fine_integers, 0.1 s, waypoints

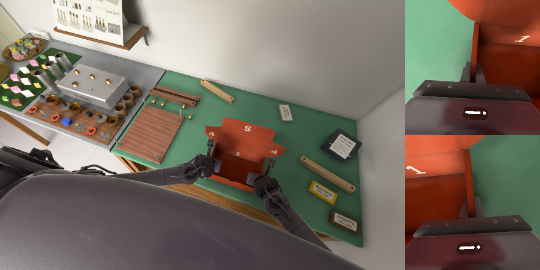R 446 -116 22, 49 2 -87, 3 -100 0, 9. L 440 109 38, 50 2 -86, 3 -100 0, 9. Base. Camera 111 25 841, 48 18 -86, 36 -93 0
44643,-11591,2187,-30307,-432,-7941,941,44043,10893,3751,-30229,-518,-8183,864,0,0,0

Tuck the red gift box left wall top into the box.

44765,-11787,1318,-30276,-423,-8324,859,43736,10906,883,-30256,-499,-7975,654,-2,-10,-3
